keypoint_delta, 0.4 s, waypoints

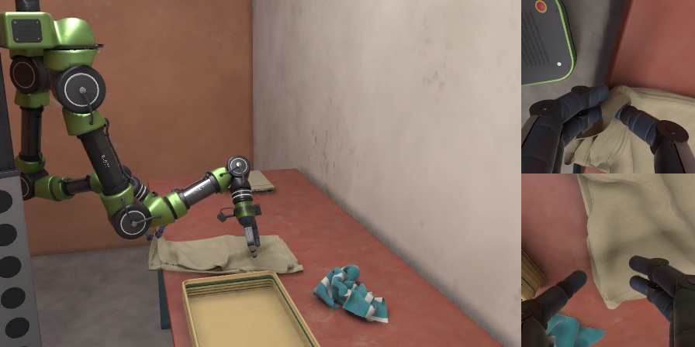R -22 658 1481, 20 98 5, -2 -4 100, 44, tips 0 -31 146, 12 30 147, -12 30 147. L -349 695 1654, 19 98 -1, 91 -17 38, 0, tips 0 5 142, 12 -8 145, -12 -8 145. Base. Camera 1539, 0 28 96, 100 0 0

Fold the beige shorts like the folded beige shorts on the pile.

R554503505482503491488503500t500499500i500500500m500500500 L500500500504499502496501498t500486492i500513494m500514494 B500500500
